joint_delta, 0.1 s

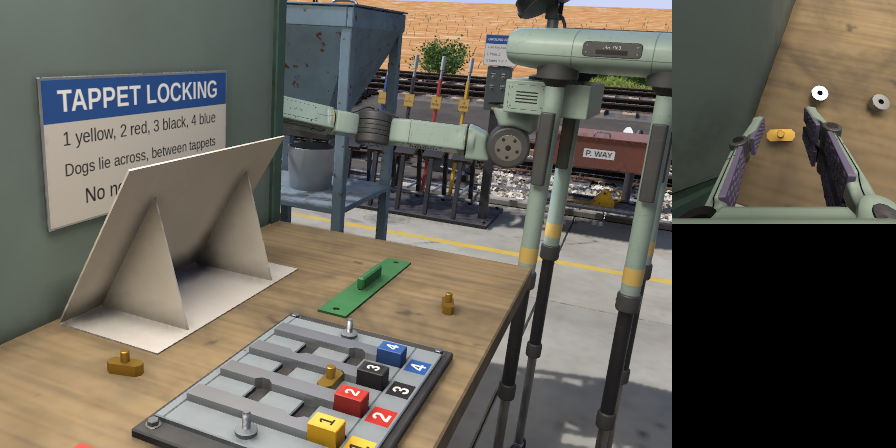R joints -15 91 -73 40 -70 78 -56, 751 539 90, -21 60 -77, 94 33 0, 48. Torso joints 603. Base. Camera -228 1715 453, 47 -84 -28, -86 -50 5

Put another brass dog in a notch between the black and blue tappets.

R501493499502499498493480 B500500500
